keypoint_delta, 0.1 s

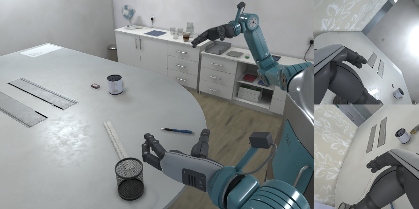R 194 282 951, -48 14 -87, -81 30 50, 96, tips 15 -12 123, 21 106 124, 4 106 125. L 36 312 393, -4 13 99, 99 -10 5, 96, tips 15 12 123, 21 -106 124, 4 -106 125. Camera 642, -1 51 86, 100 1 0

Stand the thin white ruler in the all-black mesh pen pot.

R500526500 L499526499501500499501500500
